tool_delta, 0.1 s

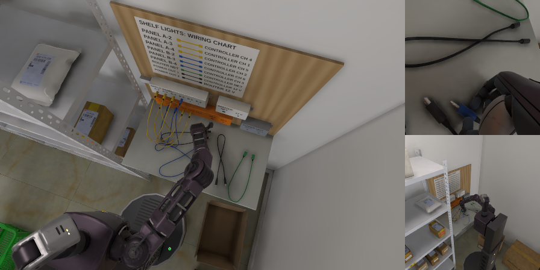R 6 1123 332, -18 92 36, 41 40 -82, 8, tips 15 23 91, 16 50 90, 6 38 54, -9 35 48, -18 35 43. Base. Camera 1977, 1 94 33, 100 -1 0

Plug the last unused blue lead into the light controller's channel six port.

R500501501500500500506t500497500i498510501m500499506r501498504l500499504 B500500500
